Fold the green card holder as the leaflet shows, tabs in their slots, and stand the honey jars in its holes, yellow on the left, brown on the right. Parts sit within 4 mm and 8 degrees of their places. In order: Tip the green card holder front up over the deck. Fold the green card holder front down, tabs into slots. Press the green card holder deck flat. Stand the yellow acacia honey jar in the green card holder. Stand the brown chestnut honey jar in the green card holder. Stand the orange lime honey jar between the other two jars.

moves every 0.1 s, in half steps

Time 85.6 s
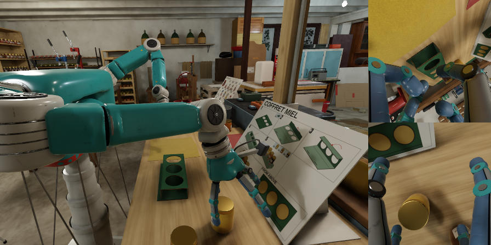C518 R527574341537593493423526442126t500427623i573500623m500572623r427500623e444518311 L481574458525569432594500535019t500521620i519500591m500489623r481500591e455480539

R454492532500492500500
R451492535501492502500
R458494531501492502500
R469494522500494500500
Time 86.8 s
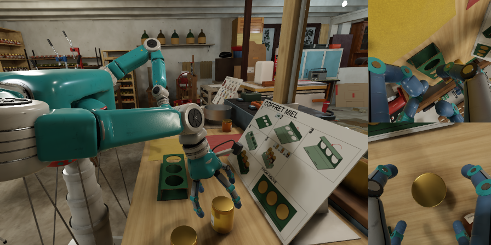C518 R518579349537593496427526437107t500439623i561500624m500560623r440500623e441520308 L481574458525569432594500535019t500521620i519500591m500489623r481500591e455480539

R507522499t500506500i489500500m500489500r512500500
R507520499t500505500i490500500m500489500r511500500
R507520499t500506500i490500500m500489500r511500500
R507520499t500507500i490500500m500489500r512500500
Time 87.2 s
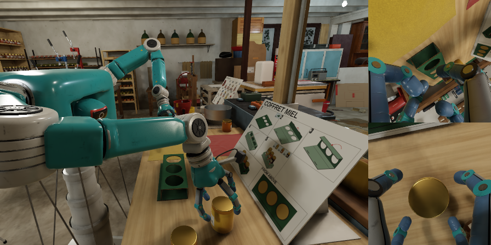C518 R520584349537593496427526437088t500446624i549500624m500548623r453500623e442523309 L481573458525569432594500535019t500521620i519500591m500489623r481500591e455480539

R506518498t500508500i489500500m500488500r512500500
Rt500508500i489500500m500488500r512500500
R500500500t500508500i488500500m500488500r512500500
Rt500509500i487500500m500489500r511500500
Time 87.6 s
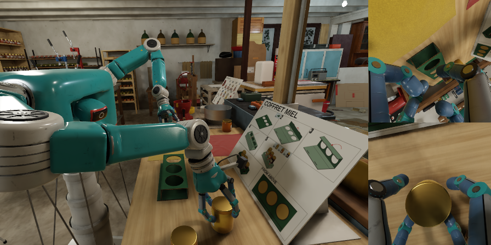C518 R521587349537593496427526437065t500456624i537500624m500535624r465500624e442525310 L481573458525569432594500535019t500521620i519500591m500489623r481500591e455480539

Rt500512500i494500500m500494500r499500500
Rt500512499i499500499m500500499r498500499
Rt500507500i495500499m500496499r504500499
Rt500505498i485500496m500485496r516500496
Rt500511496i475500491m500474491r524500492
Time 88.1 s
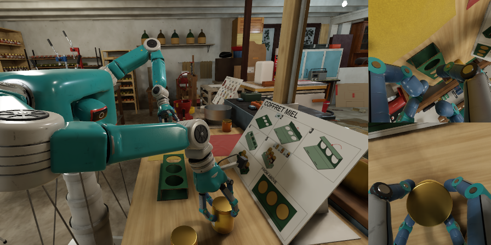C518 R521587349537593496427526437055t500465624i534500624m500533624r466500623e442525310 L481574459525569432594500535019t500521620i519500591m500489623r481500591e455480539

Rt500517494i470500488m500469487r529500489
Rt500517494m500471487
Ri471501488
Ri471501488m500472488
Ri471501488r527501489
Ri471501488m501472488r527501489
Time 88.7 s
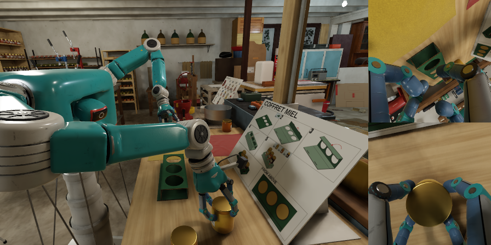C518 R521587349536593496427526437053t500465623i533500624m500531623r467500623e443525310 L481573458525569432594500535019t500521620i519500591m500489623r481500591e455480539

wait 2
Ri471501488m501472488r527501489
Rt500516495i471501488m501472488r528501489
Ri471502488m501472488r528501489
Ri471502488m501472488r528501489
R498492501i472502489m501472489r528502489
R498470501i472502489m501472489r528502489
R498442501i471502488m502472488r528502489
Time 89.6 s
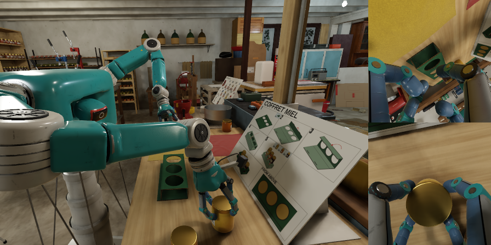C518 R521585349536593496427526437053t500465623i533500624m500532624r467500623e442524310 L481574458525569432594500535019t500521620i519500591m500489623r481500591e455480539

R493418508500498500500i471502488m502471487r528502489
R488412523i471502489m502471488r528502489
R473436555500496500500i471502489m502471488r528502489
R456466589500494500500i471502489m502471488r528502489
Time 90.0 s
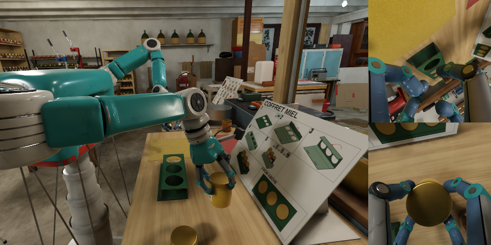C518 R518570355537593497428526435053t500465623i533500624m500531624r468500623e443516310 L481573458525569432594500535019t500521620i519500591m500489623r481500591e455480539

R446484605498492501500i472502489m502471488r528502489
R444492609500492503500i472503489m502471488r528502489e529492536
R442496613501492502500i472503489m502472488r528502489e534494545
R444496612501492502500i472503489m502472488r528503489
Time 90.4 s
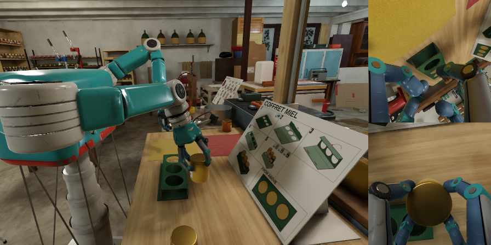C518 R506568378536593499432525431053t500465623i533500624m500531624r468500623e449515318 L481573458525569432594500535019t500521620i519500591m500489623r481500591e455480539

R443496610501492502500i472503489m502471488r528503489
R443496610500492500500i472503489m502471488r528503489
R444496612498492501500i472503489m503471488r528503489
R444496609500492503500i472503489m503472488r528503489
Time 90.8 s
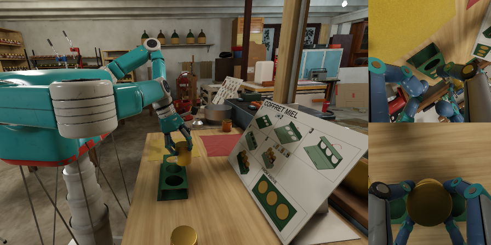C518 R494568403535594501436524427053t500465623i533500624m500531624r468500623e457516333 L481574458525569433594500535019t500521620i519500591m500489623r481500591e455480539

R449502600501494502500i472503489m503472488r528503489
R457510584500494500500i472503489m503471488r528503489
R474524547500496500500i472503489m503471488r528503489
R488530517i472504489m503471488r527503489
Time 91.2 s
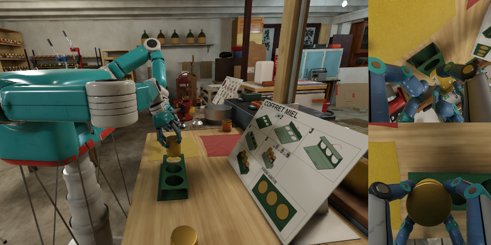C518 R485572420534594502439524424053t500465623i533500624m500531624r468500623e462518347 L481574459525569432594500535019t500521620i519500591m500489623r481500591e455480539

R497520503i472504489m503471488r527503489
Rt500515495i472504489m503471488r527503489
Ri472504489m503471488r527503489
R497496500i472504489m503471488r527503489
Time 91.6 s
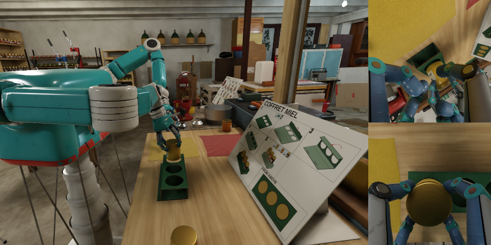C518 R485575421534594502439524425053t500465623i533500624m500531624r467500623e462520347 L481574459525569432594500535019t500521620i519500591m500489623r481500591e455480539

Ri472504489m503471488r527504489
R497500500i472504489m503471488r527504489
R496502501i472504488m503471487r527504488
R496506501i472504489m503471488r527504489
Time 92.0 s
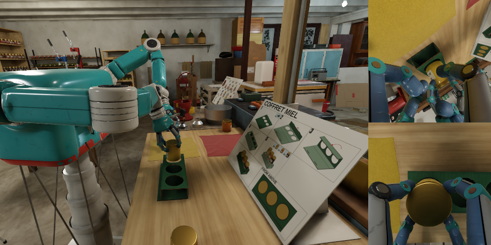C518 R485576420534594502439524425053t500465623i533500624m500531624r467500623e462520347 L481574459525569432594500535019t500521620i519500591m500489623r481500591e455480539

R496506501i472504489m503472488r527504489
R497508500i472504489m503472488r527504489
R497508500i472504489m503471487r527504489
R497508500i472504489m504471487r527504489
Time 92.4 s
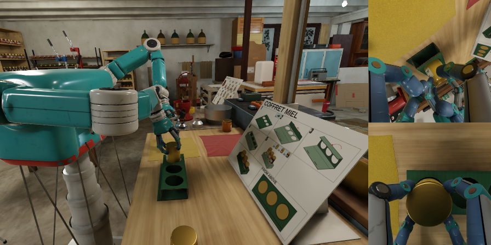C518 R485578420534594502439524425053t500465623i533500624m500531624r467500623e462522347 L481574459525569432594500535019t500521620i519500591m500489623r481500591e455480539

R498506501i472504489m504471487r527504489
R498506501i472504489m504472487r527504489
R497506500i472504489m504472487r527504489
R497506500i472504489m504472487r527504489
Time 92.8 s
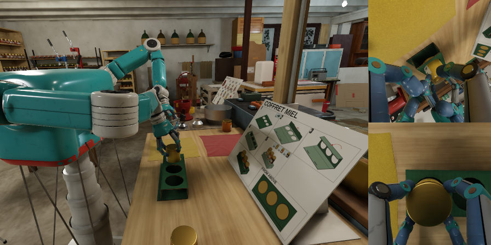C518 R485581421534594502439524425053t500465623i533500624m500531623r467500623e462523348 L481574459525569432594500535019t500521620i519500591m500489623r481500591e455480539

R497506500i472504489m504472488r527504489
R497506500i472504489m504472488r527504489
R497508500i472504489m504472488r527504489
R497508500i472505489m504472488r527504489
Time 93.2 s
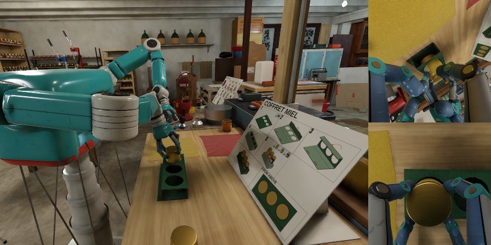C518 R485583421534594502439524425053t500465623i533500624m500531623r467500623e461525348 L481574458525569432594500535019t500521620i519500591m500489623r481500591e455480539

R497506500i472505489m504472488r527504489
R497506500t500514495i472505489m504472488r527504489
R498506501i472505489m504472488r526504489
R498506501i472505489m504472488r526504489
